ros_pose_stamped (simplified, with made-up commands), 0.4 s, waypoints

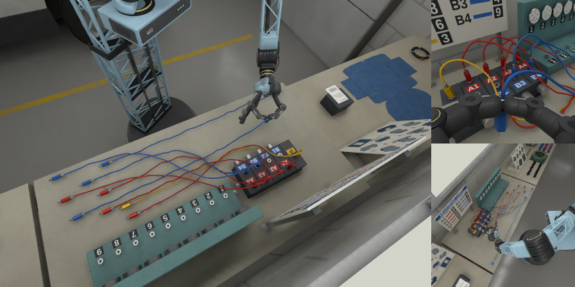R 755 -40 179, 51 -79 -34, -86 -49 -14, 0, tips 0 -13 158, 30 109 169, 0 10 160, -30 105 172. Base. Camera 796 -588 907, -19 40 -89, 84 54 6
pose: {position: {x: 0.7549, y: -0.0395, z: 0.1795}, orientation: {x: 0.686, y: -0.445, z: 0.525, w: 0.236}}
gripper: {position: 0.0000}
thumb: {thumb_x: 0.0000, thumb_y: -0.0130, thumb_z: 0.1580}
index: {index_x: 0.0303, index_y: 0.1091, index_z: 0.1687}
middle: {middle_x: 0.0000, middle_y: 0.0097, middle_z: 0.1603}
ring: {ring_x: -0.0303, ring_y: 0.1048, ring_z: 0.1715}
base: {forward: 0.0000, left: 0.0000, turn_left: 0.000}

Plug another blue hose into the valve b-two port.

pose: {position: {x: 0.7657, y: -0.0813, z: 0.1869}, orientation: {x: 0.682, y: -0.307, z: 0.617, w: 0.244}}
thumb: {thumb_x: 0.0000, thumb_y: 0.0030, thumb_z: 0.1470}
index: {index_x: 0.0303, index_y: 0.1033, index_z: 0.1719}
middle: {middle_x: 0.0000, middle_y: -0.0163, middle_z: 0.1403}
ring: {ring_x: -0.0303, ring_y: 0.1023, ring_z: 0.1728}
